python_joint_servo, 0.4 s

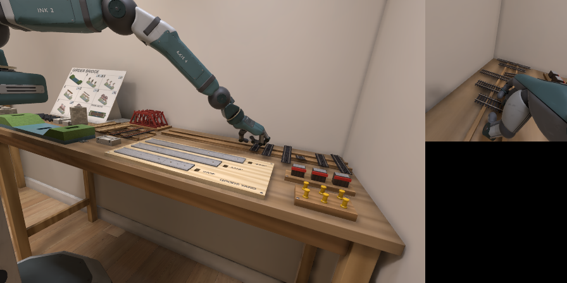R joints 67 72 58 3 45, 396 -715 21, 50 -10 -86, -20 -98 0, 22, tips 16 21 106, 17 73 107, 7 44 75. Torso joints 642. Base. Camera -351 -683 226, 95 16 -27, 19 -98 8
arm.servo_j([1.175, 1.259, 1.020, 0.047, 0.783])
arm.gripper.move(0.022)
arm.move_thumb(0.016, 0.021, 0.106)
arm.move_index(0.017, 0.073, 0.107)
arm.move_middle(0.007, 0.044, 0.075)
torso.move(0.642)
base.move(0.000, 0.000, 0.000)

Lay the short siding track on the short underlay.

arm.servo_j([1.178, 1.272, 0.984, 0.077, 0.777])
arm.gripper.move(0.023)
